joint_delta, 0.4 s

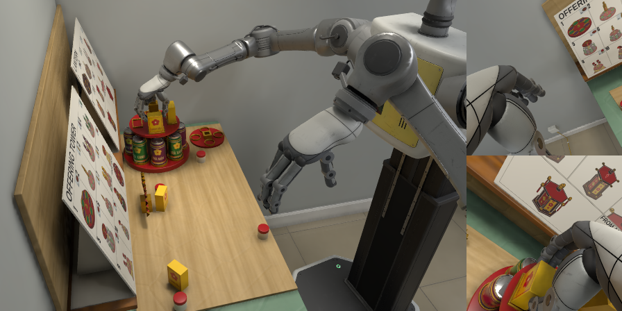R joints 13 71 -18 104 47 -63 38, 597 -564 223, -5 -5 -100, 98 -19 -4, 45, tips 13 19 134, 26 80 135, 7 80 135, -11 46 60. L joints 61 62 -27 133 68 -108 69, 572 238 516, 0 0 -100, -100 0 0, 104, tips 9 10 133, 25 -112 135, 7 -113 135, -11 -113 131. Torso joints 816. Base. Camera 907 649 948, -37 -72 -59, -90 43 4

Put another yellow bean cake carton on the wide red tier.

R466501529499514544495485t499521495i499489498m499490497r500500500 L500500499499499500499500 B500500500
